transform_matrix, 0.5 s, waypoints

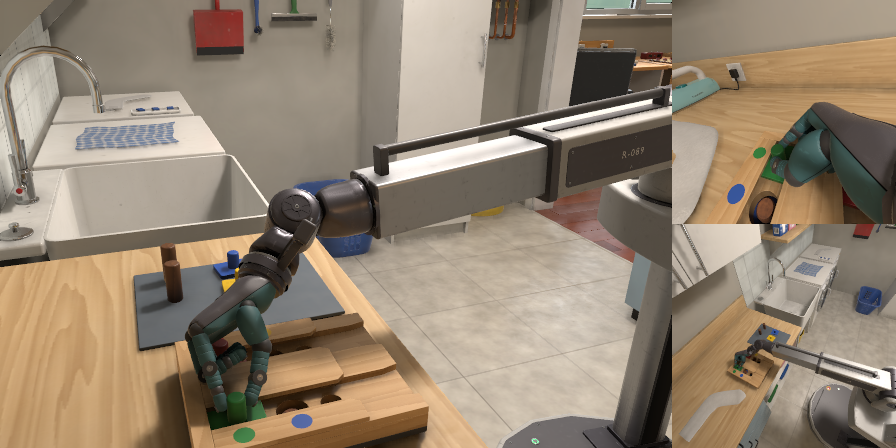R 862 299 940, -8 72 -69, 99 13 3, 1, tips 16 32 122, 16 62 122, 7 33 73, -8 29 65, -17 31 58. Base. Camera 874 807 1339, -21 -90 -38, -97 23 0
matrix: -0.111 0.991 -0.077 0.862 0.682 0.132 0.720 0.299 0.723 0.028 -0.690 0.940; gripper: 0.001; thumb: 0.016 0.032 0.122; index: 0.016 0.062 0.122; middle: 0.007 0.033 0.073; ring: -0.008 0.029 0.065; little: -0.017 0.031 0.058
base: 0.000 0.000 0.000

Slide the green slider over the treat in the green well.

matrix: -0.111 0.991 -0.075 0.863 0.682 0.131 0.720 0.299 0.723 0.029 -0.690 0.940; gripper: 0.015; thumb: 0.012 0.018 0.122; index: 0.016 0.067 0.123; middle: 0.007 0.033 0.072; ring: -0.008 0.029 0.063; little: -0.016 0.031 0.059
